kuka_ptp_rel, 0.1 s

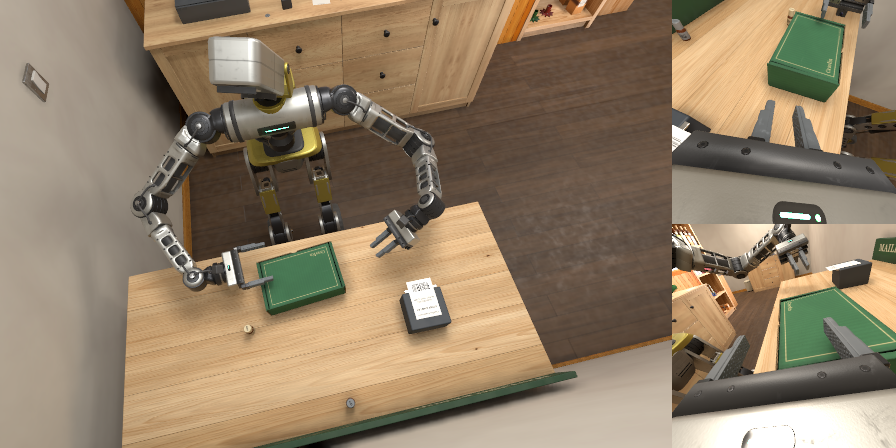R joints 55 52 -66 82 -26 67 -94, 462 -128 105, -8 99 -14, 100 8 -1, 104. L joints 43 52 -29 89 107 -74 -61, 512 217 121, 24 -80 -55, -97 -23 -10, 26. Torso joints 379. Base. Camera 873 43 1132, -43 6 -90, 23 97 -4

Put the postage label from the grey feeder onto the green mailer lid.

R: GRIP(104.8)
L: PTP_REL {A1 2.01, A2 0.40, A3 -0.95, A4 -0.67, A5 -3.87, A6 -0.50, A7 -2.45}
L: GRIP(28.2)
